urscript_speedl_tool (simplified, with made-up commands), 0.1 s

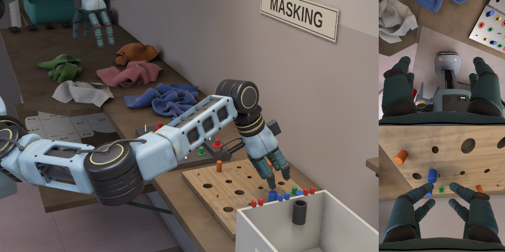R 188 588 1080, 41 90 14, -30 -1 95, 28, tips 19 -22 131, 19 22 131, -19 22 131, -19 -22 131. L -279 396 1554, 0 100 0, 67 0 -74, 112, tips 19 66 131, 19 -66 131, -19 -66 131, -19 66 131. Base. Camera 667, 0 40 92, 100 0 0

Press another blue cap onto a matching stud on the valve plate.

right: speedl(in_tool([0.003, -0.022, 0.016, 0.00, 0.00, 0.00]), a=5)
right: rq_move(191)
right: set_thumb([0.000, 0.000, 0.000])
right: set_index([0.000, 0.000, 0.000])
right: set_middle([0.000, 0.000, 0.000])
right: set_ring([0.000, 0.000, 0.000])
left: speedl(in_tool([0.000, 0.000, 0.000, 0.00, 0.00, 0.00]), a=5)
left: rq_move(0)
left: set_thumb([0.000, 0.000, 0.000])
left: set_index([0.000, 0.000, 0.000])
left: set_middle([0.000, 0.000, 0.000])
left: set_ring([0.000, 0.000, 0.000])
set_base([0.000, 0.000, 0.00])
